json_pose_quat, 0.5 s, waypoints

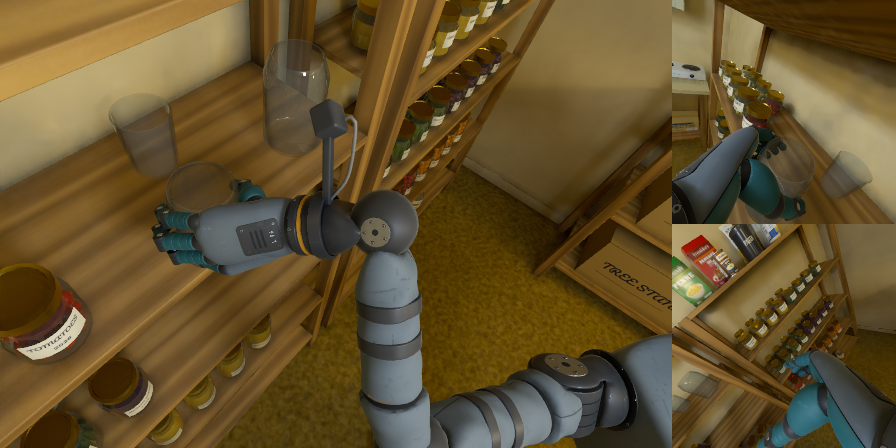R 314 -70 1401, 7 91 -40, 96 -18 -23, 96, tips 15 -12 123, 21 106 124, 4 106 125, -13 107 122, -28 104 102. L 276 665 1318, 73 41 -54, 49 -87 -1, 73, tips 16 -3 125, 21 -90 125, 4 -93 125, -13 -92 121, -27 -91 109. Camera -26 600 1708, 56 -18 -81, -11 -98 14
{"right": {"position": [0.314, -0.070, 1.401], "rotation": [0.419, -0.683, -0.486, -0.349], "gripper": 0.096, "thumb": [0.015, -0.012, 0.123], "index": [0.021, 0.106, 0.124], "middle": [0.004, 0.106, 0.125], "ring": [-0.013, 0.107, 0.122], "little": [-0.028, 0.104, 0.102]}, "left": {"position": [0.276, 0.665, 1.318], "rotation": [0.123, -0.850, -0.221, -0.462], "gripper": 0.073, "thumb": [0.016, -0.003, 0.125], "index": [0.021, -0.090, 0.125], "middle": [0.004, -0.093, 0.125], "ring": [-0.013, -0.092, 0.121], "little": [-0.027, -0.091, 0.109]}}

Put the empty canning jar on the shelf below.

{"right": {"position": [0.314, -0.070, 1.402], "rotation": [0.419, -0.683, -0.486, -0.350]}, "left": {"position": [0.239, 0.583, 1.275], "rotation": [0.107, -0.854, -0.194, -0.470], "gripper": 0.059, "thumb": [0.016, -0.028, 0.124], "index": [0.021, -0.078, 0.126], "middle": [0.004, -0.086, 0.124], "ring": [-0.012, -0.087, 0.121]}}
